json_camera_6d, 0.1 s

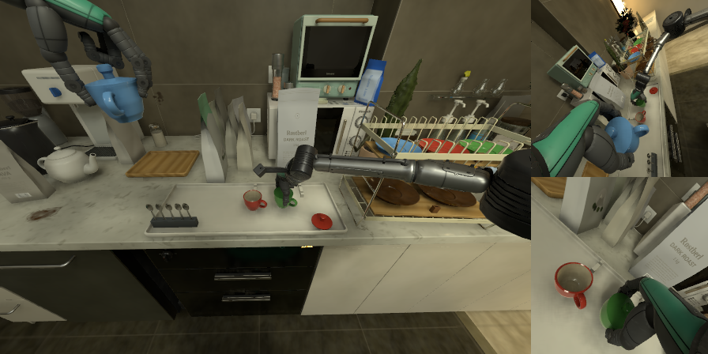R 60 64 606, 0 81 59, -13 -58 80, 54, tips 15 13 124, 24 82 125, 6 82 125, -10 41 57, -21 40 52. L -230 -132 273, 6 79 62, -82 39 -42, 53, tips 15 -11 124, 24 -79 125, 6 -80 125, -10 -43 56, -22 -42 51. Base. Head 0 30. Camera 468, 0 -81 -59
{"right": {"position": [0.060, 0.064, 0.606], "rotation": [-0.991, 0.079, -0.106, -0.132, -0.582, 0.802], "gripper": 0.054, "thumb": [0.015, 0.013, 0.124], "index": [0.024, 0.082, 0.125], "middle": [0.006, 0.082, 0.125], "ring": [-0.010, 0.041, 0.057], "little": [-0.021, 0.040, 0.052]}, "left": {"position": [-0.230, -0.132, 0.273], "rotation": [0.567, 0.483, -0.667, -0.822, 0.388, -0.417], "gripper": 0.053, "thumb": [0.015, -0.011, 0.124], "index": [0.024, -0.079, 0.125], "middle": [0.006, -0.080, 0.125], "ring": [-0.010, -0.043, 0.056], "little": [-0.022, -0.042, 0.051]}, "base": [0.000, 0.000, 0.000], "head": [0.001, 0.519]}

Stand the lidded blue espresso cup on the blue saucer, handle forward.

{"right": {"position": [0.060, 0.030, 0.581], "rotation": [-0.991, 0.080, -0.106, -0.133, -0.582, 0.802], "gripper": 0.039, "thumb": [0.016, 0.035, 0.121], "index": [0.023, 0.071, 0.125], "middle": [0.006, 0.070, 0.123], "ring": [-0.010, 0.042, 0.056], "little": [-0.021, 0.041, 0.051]}, "left": {"position": [-0.229, -0.132, 0.272], "rotation": [0.567, 0.484, -0.667, -0.822, 0.388, -0.417], "gripper": 0.038, "thumb": [0.017, -0.034, 0.121], "index": [0.023, -0.067, 0.123], "middle": [0.006, -0.068, 0.122], "ring": [-0.010, -0.043, 0.056], "little": [-0.022, -0.042, 0.051]}, "base": [0.000, 0.000, 0.000], "head": [0.002, 0.521]}
